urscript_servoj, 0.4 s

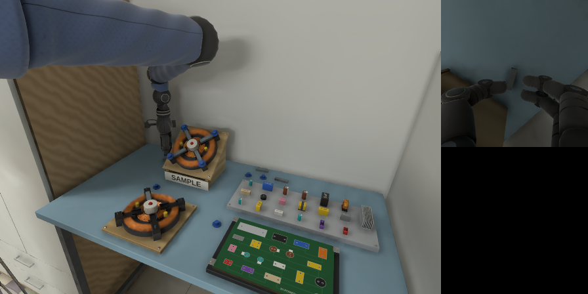R joints 86 3 -111 69 -71 3 113, 839 77 46, -1 -1 -100, 71 70 -1, 25, tips 0 -25 158, 15 23 160, -15 23 160. Torso joints 844. Base. Camera 87 -697 583, 76 48 -44, 54 -84 1
servoj([1.5073, 0.0520, -1.9347, 1.1978, -1.2429, 0.0589, 1.9646])
rq_move(213)
set_thumb([0.000, -0.025, 0.158])
set_index([0.015, 0.023, 0.160])
set_middle([-0.015, 0.023, 0.160])
set_torso([0.844])
set_base([0.000, 0.000, 0.0000])

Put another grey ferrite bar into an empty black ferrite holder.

servoj([1.4809, 0.0810, -1.8999, 1.2127, -1.2519, 0.0153, 2.1273])
rq_move(214)
set_thumb([0.000, -0.024, 0.158])
